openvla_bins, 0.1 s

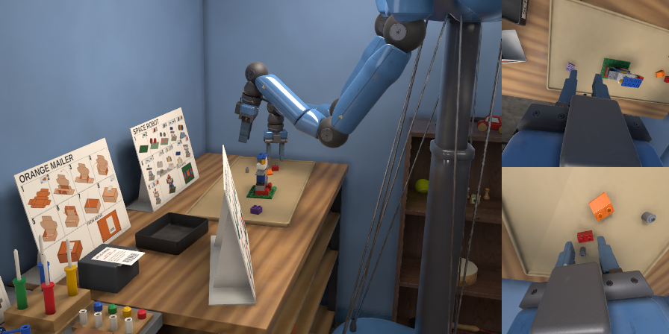R 104 -37 2404, 0 96 28, -99 3 -10, 43. L -22 -102 1902, -18 91 38, 19 -35 92, 30. Base. Camera 706, 0 -96 -28

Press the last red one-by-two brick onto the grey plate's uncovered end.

128 128 128 128 128 128 117 128 128 128 128 128 128 82 128 128 128
